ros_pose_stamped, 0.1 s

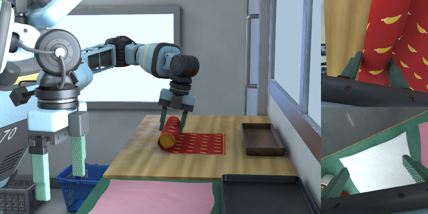R 439 -361 137, 0 0 -100, 0 100 0, 110. L 403 423 45, -21 -4 -98, 96 17 -21, 50. Base. Camera 813 -1035 391, -29 94 -18, 96 29 -1
right_pose: {position: {x: 0.4390, y: -0.3615, z: 0.1369}, orientation: {x: 0.000, y: 1.000, z: 0.000, w: 0.000}}
right_gripper: {position: 0.1100}
left_pose: {position: {x: 0.4029, y: 0.4233, z: 0.0450}, orientation: {x: -0.638, y: -0.762, z: 0.081, w: 0.069}}
left_gripper: {position: 0.0505}
base: {forward: 0.0000, left: 0.0000, turn_left: 0.000}

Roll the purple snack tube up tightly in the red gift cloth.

left_pose: {position: {x: 0.4039, y: 0.4232, z: 0.0438}, orientation: {x: -0.631, y: -0.754, z: 0.138, w: 0.120}}
left_gripper: {position: 0.0474}
base: {forward: -0.0001, left: 0.0000, turn_left: 0.000}
